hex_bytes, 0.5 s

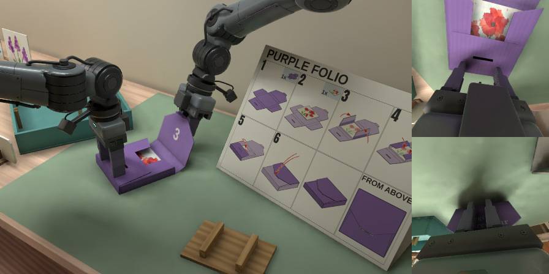R -58 571 875, -35 91 -22, 54 0 -84, 24. L -208 577 781, 0 100 0, 53 0 -85, 64. Base. Camera 1393, 0 54 84, 100 0 0

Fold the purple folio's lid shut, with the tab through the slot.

666801849800800800BE180080080080080080051B800800800
